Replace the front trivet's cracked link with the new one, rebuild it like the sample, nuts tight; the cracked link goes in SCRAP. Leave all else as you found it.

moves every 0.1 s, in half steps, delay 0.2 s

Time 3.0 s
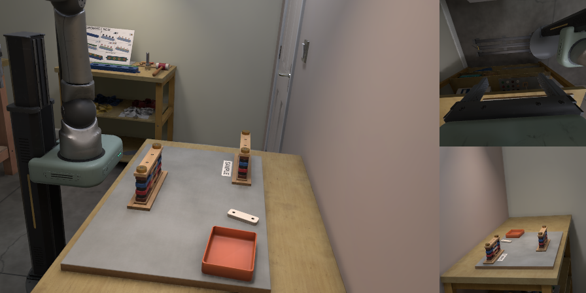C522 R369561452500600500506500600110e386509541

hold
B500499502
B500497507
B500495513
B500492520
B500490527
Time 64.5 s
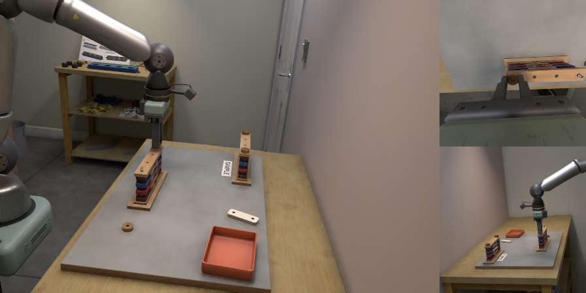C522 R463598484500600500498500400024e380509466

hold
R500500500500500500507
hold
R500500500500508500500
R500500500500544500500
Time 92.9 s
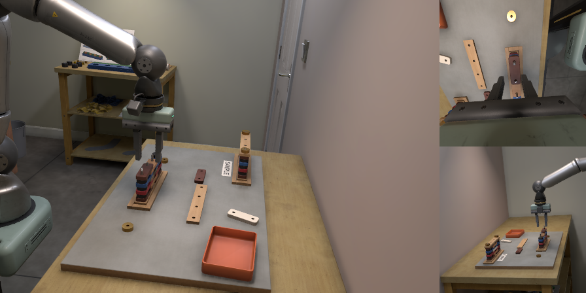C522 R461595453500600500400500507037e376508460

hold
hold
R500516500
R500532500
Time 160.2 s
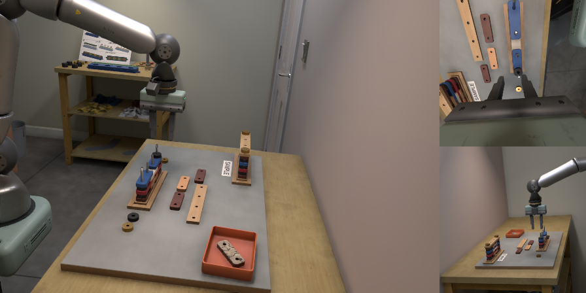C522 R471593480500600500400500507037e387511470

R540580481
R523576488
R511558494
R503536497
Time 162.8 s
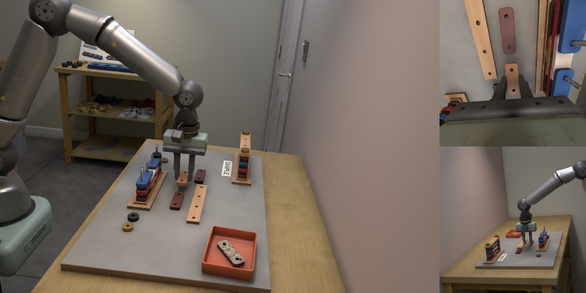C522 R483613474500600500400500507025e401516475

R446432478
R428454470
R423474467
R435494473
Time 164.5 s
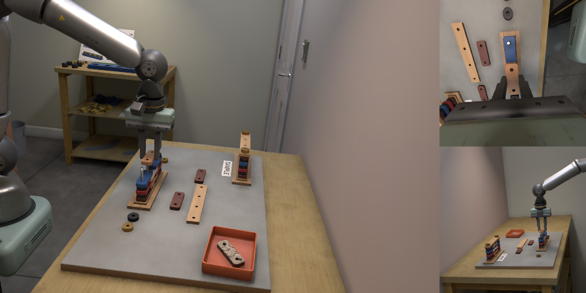C522 R462600465500600500400500507025e377508462

R500516500
R500530500
R500530500
R500522500
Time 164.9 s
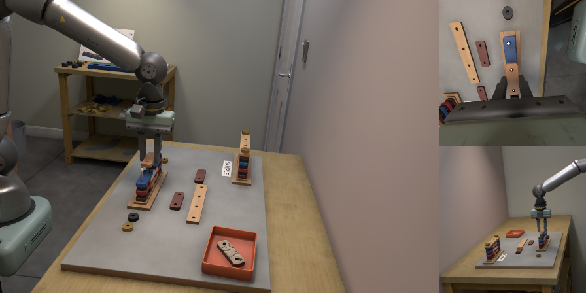C522 R462603465500600500400500507025e379509463

R500512500
hold
hold
R500502500500500500512
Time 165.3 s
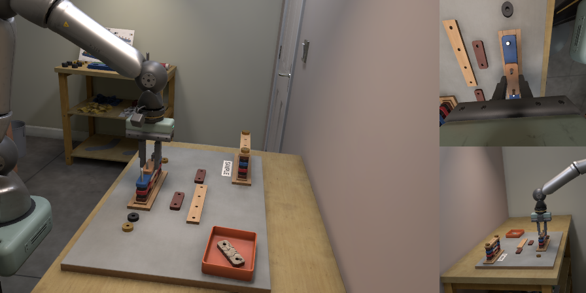C522 R462606465500600500400500507025e380509463

hold
hold
hold
R501488498
R500466496
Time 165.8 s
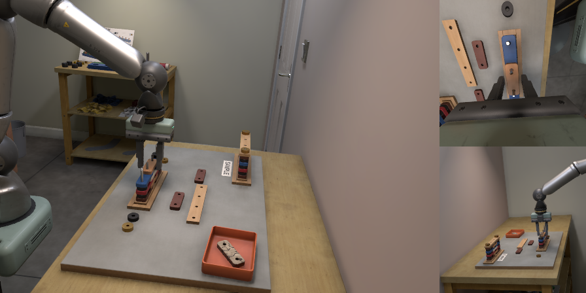C522 R462606465500600500400500507037e380509463

R496462470
R495478429
R492500402
R490514397
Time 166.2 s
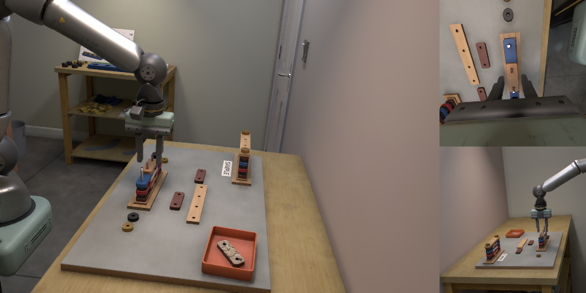C522 R461600460500600500400500507037e377508461

R490530401
R493548409
R494556431
R496556461
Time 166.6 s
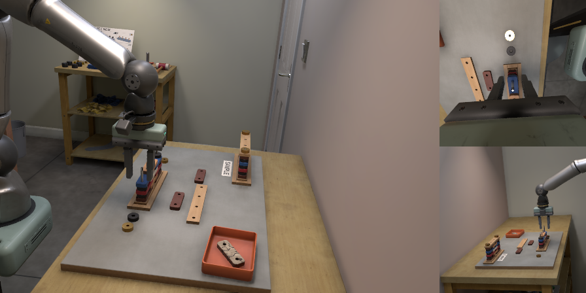C522 R459605438500600500400500507037e382509460

R498540484
R500518496
hold
hold
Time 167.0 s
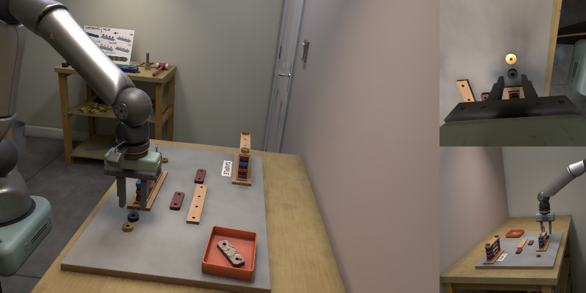C522 R459615430500600500400500507037e388510461

hold
R500512500
R501526503
R502530501
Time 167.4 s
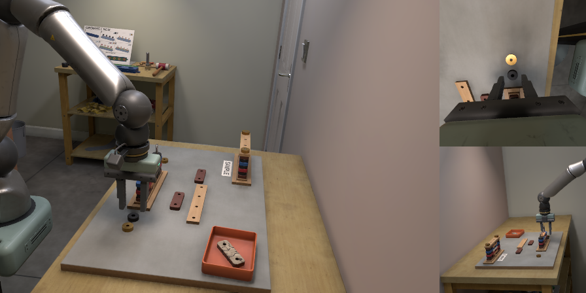C522 R459616430500600500400500507037e388511461

R498526499
R498516499
hold
hold
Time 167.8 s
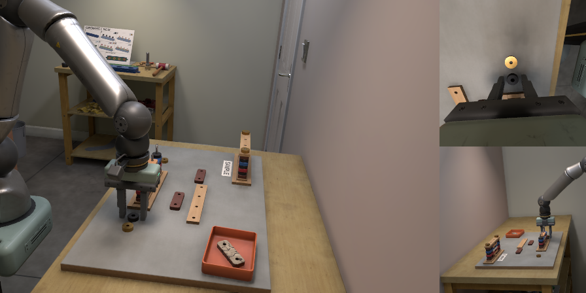C522 R459622430500600500400500507037e392511462

R502498501500500500485
hold
R500500500
hold
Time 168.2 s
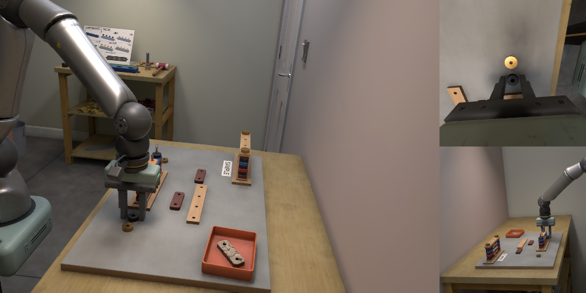C522 R459621430500600500400500507025e392511462

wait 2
R500482500
R500460500
R500434500
R501416503
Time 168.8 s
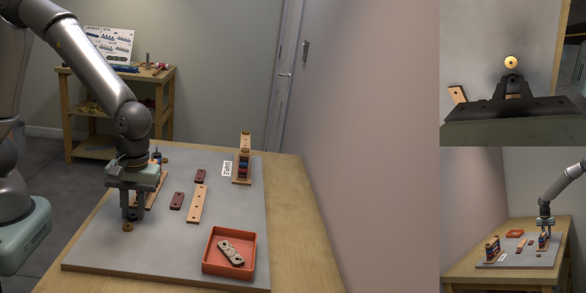C522 R459619430500600500400500507025e389511461

R500410511
R502416525
R506440551500500500500
R507466571
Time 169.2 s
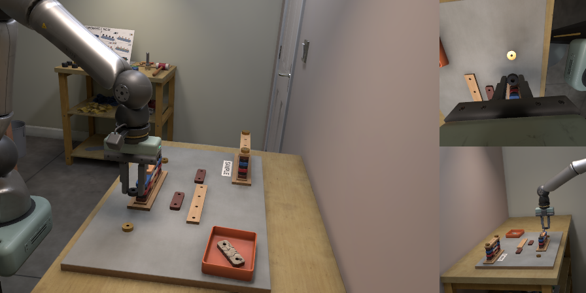C522 R459600432500600500400500507025e378508458

R506490564
R504508544
R503510521
R501504507
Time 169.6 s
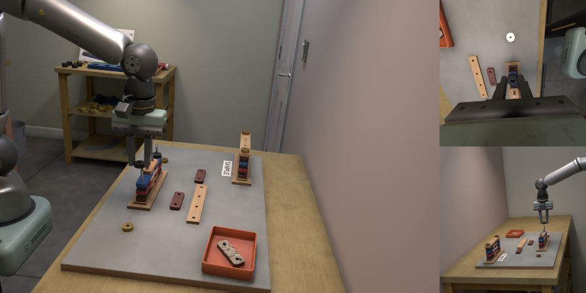C522 R460594445500600500400500507025e375508458

hold
hold
R500502500
R500504500
R500508500
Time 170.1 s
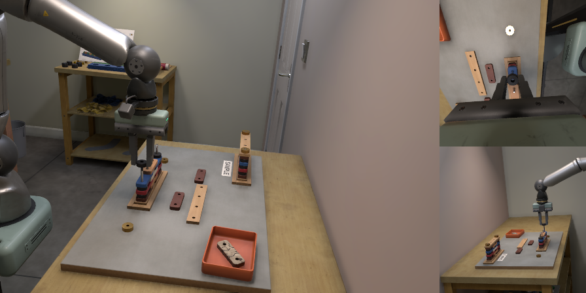C522 R460595447500600500400500507025e375508459

R500510500
R500508500
hold
hold
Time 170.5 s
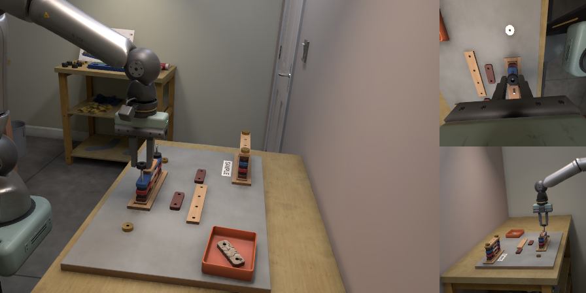C522 R460597447500600500400500507025e376508459

hold
R500520500
R500538500
R502540501
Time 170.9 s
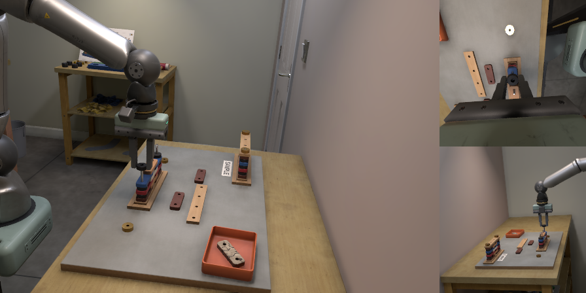C522 R460599447500600500400500507025e377508459

R500532500
R500518500
hold
hold
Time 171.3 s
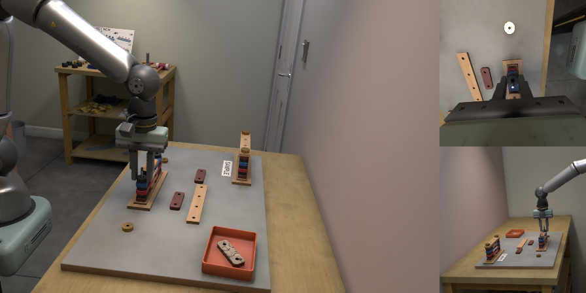C522 R460606447500600500400500507025e380509461

R500502500500500500512
hold
hold
hold
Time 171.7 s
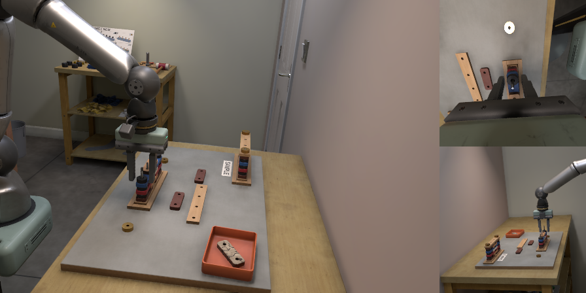C522 R460606447500600500400500507037e380509461

R500488500
R500470500
R500448500
R502426501
R522440505
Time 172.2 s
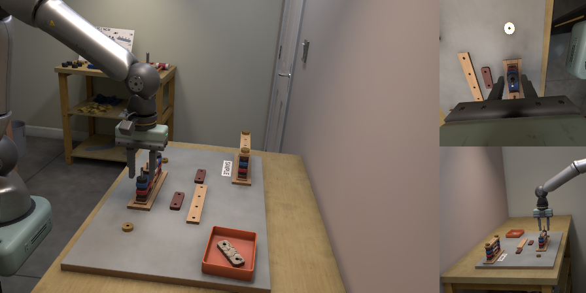C522 R460601447500600500400500507037e377508459

R559484511
R580526517
R576552517
R560568514
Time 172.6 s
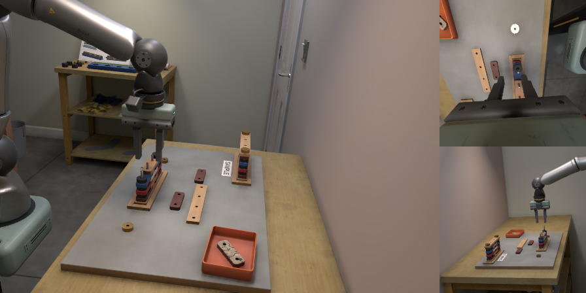C522 R469593449500600500400500507037e386510464

R544580509
R526576505
R512560503
R502536501
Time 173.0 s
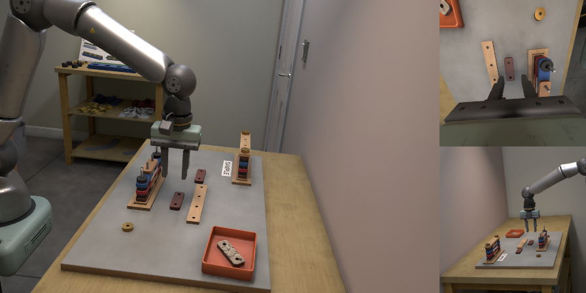C522 R481608451499600500400499507037e401515470

R500514500
hold
R500500500
hold
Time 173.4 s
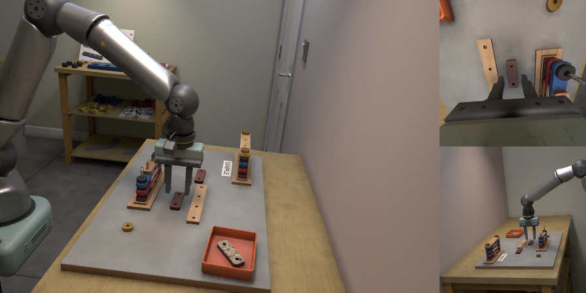C522 R482615451500600500400500507037e403516471

R500506500
R500520500
R500530500
R500530500
R500520500
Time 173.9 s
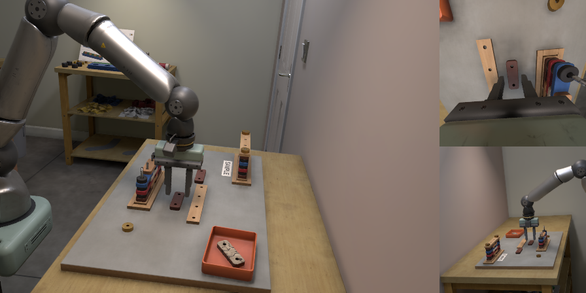C522 R482618452500600500400500507037e405517471

hold
hold
R498500499500500500486
hold
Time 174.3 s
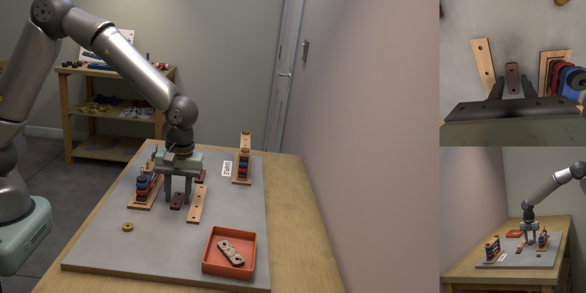C522 R482621452500600500400500507037e406518471

R500500500
hold
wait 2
R500480500
R500456500
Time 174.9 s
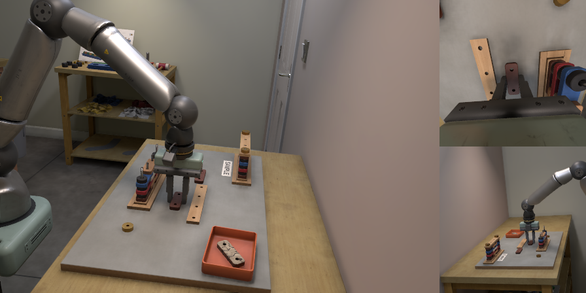C522 R482622452500600500400500507025e406518471

R500430500
R497414501
R477410503
R454420504
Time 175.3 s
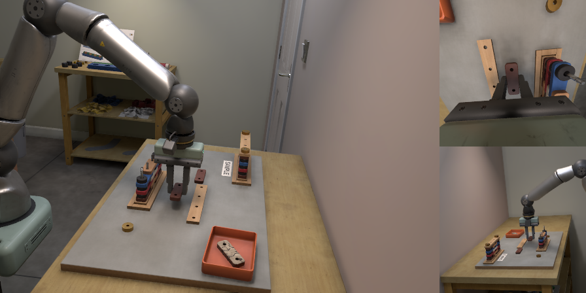C522 R482610452500600500400500507025e399515469

R430442504
R419468505
R430492504
R453508503
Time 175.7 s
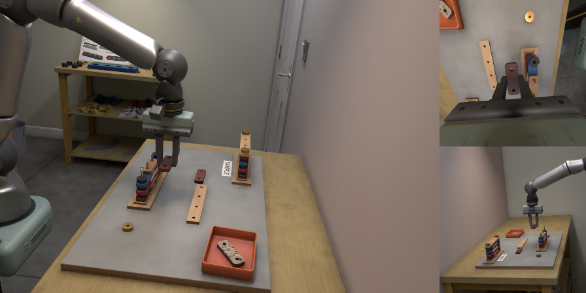C522 R470595452500600500400500507025e381509462

R477510503
R493502501
hold
R500500500
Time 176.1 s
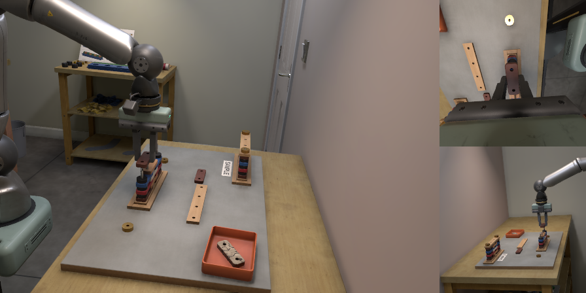C522 R461595453500600500400500507025e375508459

hold
R500502500
R500504500
R500510500
R500516500
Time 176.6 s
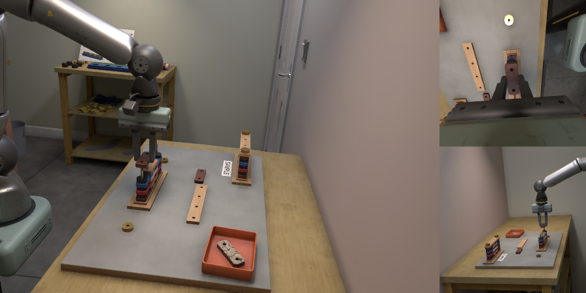C522 R461596453500600500400500507025e375508459

R500518500
R500516500
hold
R500502500
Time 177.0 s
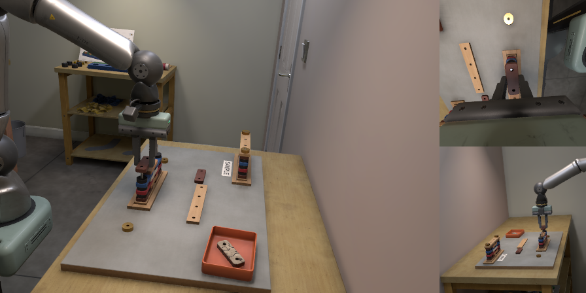C522 R461599453500600500400500507025e377508460

hold
hold
R500516500
R500528500
R500520500
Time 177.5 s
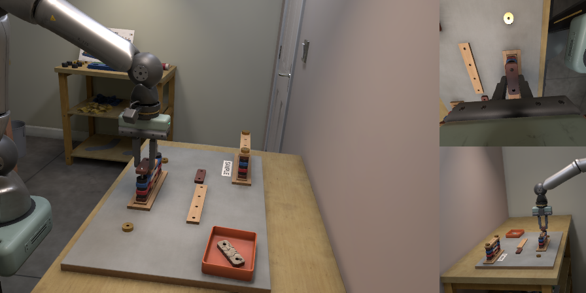C522 R461601453500600500400500507025e377508460

hold
hold
R500502500500500500512
hold
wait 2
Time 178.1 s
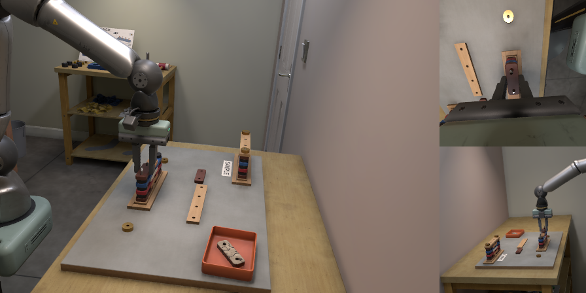C522 R461603453500600500400500507025e378508461

hold
hold
R500488500
R500470500
R510460511
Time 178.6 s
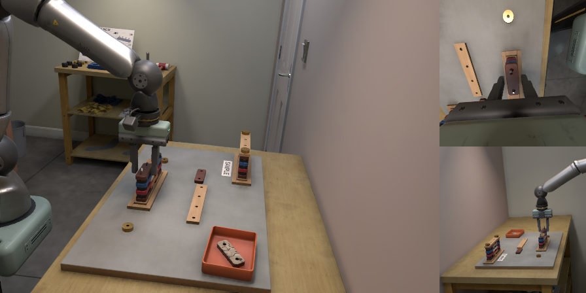C522 R461603453500600500400500507037e378508461

R529464528
R547480547
R559502560
R564518566
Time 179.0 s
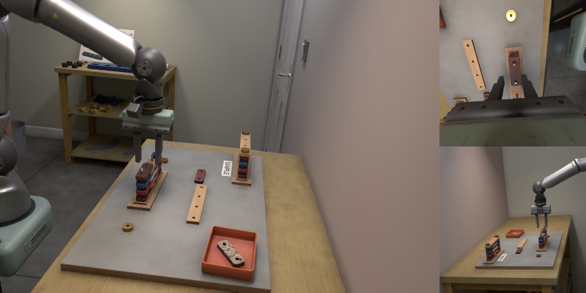C522 R465596457500600500400500507037e381509463

R565524569
R566528567
R565534565
R560542562
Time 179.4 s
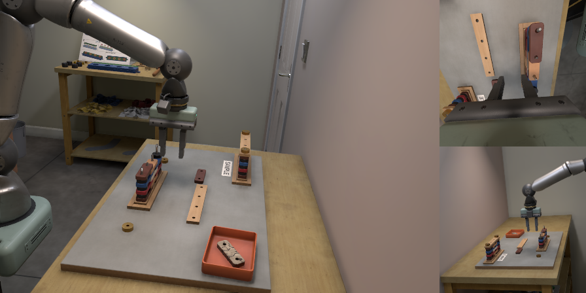C522 R479599472500600500400500507037e395514473

R555550558
R546552545
R526546525
R510532511
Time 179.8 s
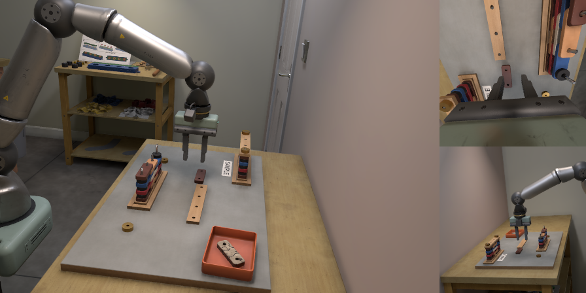C522 R492609485499600500400499507037e408521482

R503514503
hold
hold
hold
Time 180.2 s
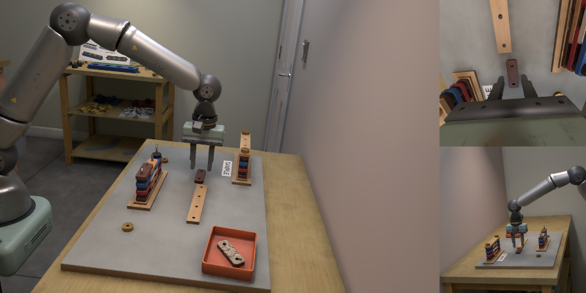C522 R494615488500600500400500507037e410523484

R500514500
R500526500
R500530500
R499526497
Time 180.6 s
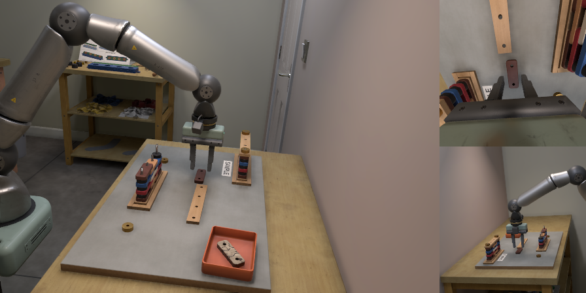C522 R494617488500600500400500507037e411524484

R501514498
R500504500
hold
R500500500500500500486
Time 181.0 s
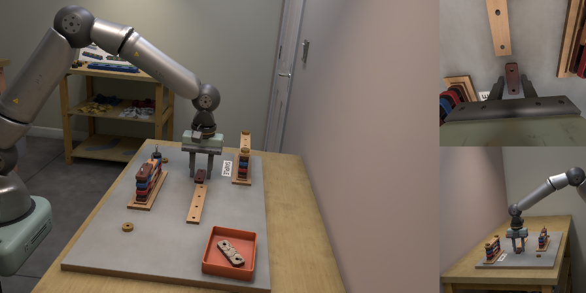C522 R494622488500600500400500507037e413524484

hold
hold
hold
hold
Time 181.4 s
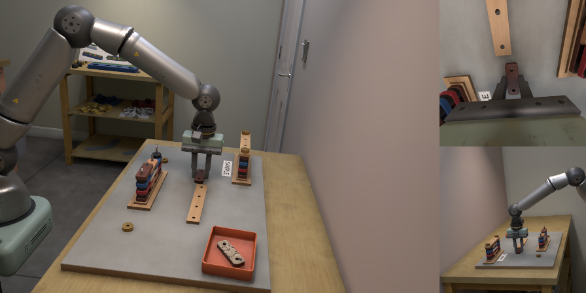C522 R494622488500600500400500507025e413524484

hold
R500482500
R498460499
R490438498
R478424495
R462422487
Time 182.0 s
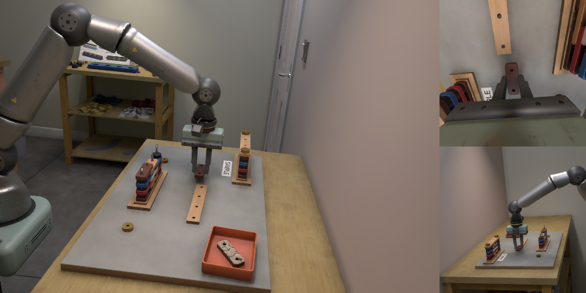C522 R493613487500600500400500507025e409522483

R447430482
R432444480
R422458478
R418472474
